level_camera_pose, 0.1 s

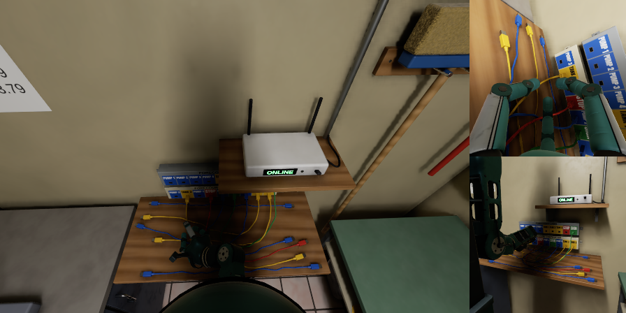R -174 746 318, -52 39 76, 60 -46 65, 32, tips 0 -24 152, 21 12 153, -21 12 152. Base. Camera 1733, 0 73 68, 100 0 0
R456686329448539576560454565032t500500500i500500500m500500500 B500500500

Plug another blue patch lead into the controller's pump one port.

R451689322439546564547456576033
